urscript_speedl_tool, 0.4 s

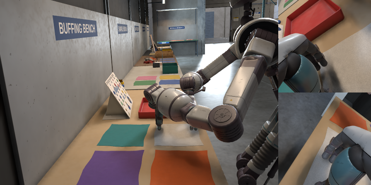R 288 550 1362, 0 100 0, -9 0 -100, 60, tips 22 17 153, 30 98 155, 6 98 154. L 92 546 1381, 0 100 0, -10 0 -100, 59, tips 21 -18 154, 30 -98 154, 6 -98 154. Base. Camera 586, -1 24 97, 100 5 0

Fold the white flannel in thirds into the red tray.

speedl(in_tool([0.000, -0.001, 0.006, 0.00, 0.00, 0.00]), a=5) # right
rq_move(125) # right
set_thumb([0.000, 0.000, 0.000]) # right
set_index([0.000, 0.000, 0.000]) # right
set_middle([0.000, 0.000, 0.000]) # right
speedl(in_tool([0.001, -0.002, 0.007, 0.00, 0.00, 0.00]), a=5) # left
rq_move(128) # left
set_thumb([0.000, 0.000, 0.000]) # left
set_index([0.000, 0.000, 0.000]) # left
set_middle([0.000, 0.000, 0.000]) # left
set_base([0.000, 0.000, 0.000])
